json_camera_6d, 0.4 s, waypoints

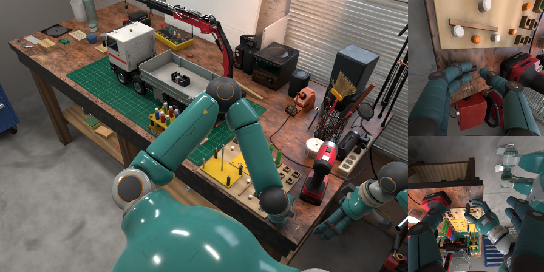R 339 214 861, -25 53 81, -67 51 -54, 110, tips 0 -64 146, 12 63 147, -12 63 147. L 257 244 1036, 34 34 88, 55 -83 11, 12, tips 0 15 145, 12 -15 147, -12 -14 147. Base. Camera 1735, 0 -73 -69
{"right": {"position": [0.339, 0.214, 0.861], "rotation": [0.702, 0.675, -0.228, -0.668, 0.511, -0.541], "gripper": 0.110, "thumb": [0.000, -0.064, 0.146], "index": [0.012, 0.063, 0.147], "middle": [-0.012, 0.063, 0.147]}, "left": {"position": [0.257, 0.244, 1.036], "rotation": [-0.760, -0.450, 0.469, 0.554, -0.826, 0.105], "gripper": 0.012, "thumb": [0.000, 0.015, 0.145], "index": [0.012, -0.015, 0.147], "middle": [-0.012, -0.014, 0.147]}, "base": [0.000, 0.000, 0.000]}

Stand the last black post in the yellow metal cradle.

{"right": {"position": [0.339, 0.213, 0.860], "rotation": [0.702, 0.675, -0.227, -0.668, 0.512, -0.541], "gripper": 0.110, "thumb": [0.000, -0.064, 0.146], "index": [0.012, 0.063, 0.147], "middle": [-0.012, 0.063, 0.147]}, "left": {"position": [0.256, 0.229, 1.022], "rotation": [-0.748, -0.464, 0.475, 0.570, -0.815, 0.102], "gripper": 0.017, "thumb": [0.000, 0.017, 0.145], "index": [0.012, -0.017, 0.146], "middle": [-0.012, -0.017, 0.147]}, "base": [0.000, 0.000, 0.000]}
